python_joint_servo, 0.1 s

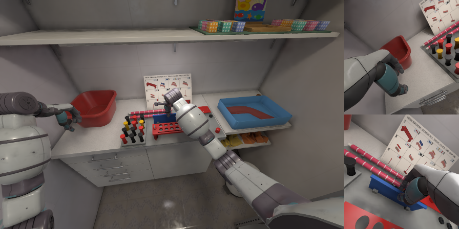R joints 44 14 -31 94 12 -86 31, 766 -71 969, -1 0 -100, 100 0 -1, 6, tips 21 46 153, 29 72 154, 5 72 155. L joints 29 29 15 113 33 -102 -2, 616 459 1092, -1 0 -100, -100 1 1, 43, tips 21 -26 153, 30 -89 155, 6 -90 154. Torso joints 564. Base. Head -8 42. Camera 116 -11 1551, 74 -10 -67, -14 -99 0
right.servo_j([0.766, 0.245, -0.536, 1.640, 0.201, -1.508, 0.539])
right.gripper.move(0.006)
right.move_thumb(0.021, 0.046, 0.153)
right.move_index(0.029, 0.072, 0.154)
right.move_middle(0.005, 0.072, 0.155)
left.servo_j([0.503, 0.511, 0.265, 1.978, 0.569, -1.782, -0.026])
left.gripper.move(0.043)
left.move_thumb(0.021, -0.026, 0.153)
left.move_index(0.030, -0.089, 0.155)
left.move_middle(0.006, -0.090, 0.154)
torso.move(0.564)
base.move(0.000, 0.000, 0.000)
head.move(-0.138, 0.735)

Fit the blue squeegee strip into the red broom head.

right.servo_j([0.787, 0.243, -0.527, 1.656, 0.211, -1.545, 0.536])
right.gripper.move(0.000)
right.move_thumb(0.026, 0.081, 0.138)
right.move_index(0.029, 0.051, 0.145)
right.move_middle(0.006, 0.058, 0.149)
left.move_thumb(0.022, -0.026, 0.153)
left.move_middle(0.006, -0.089, 0.154)
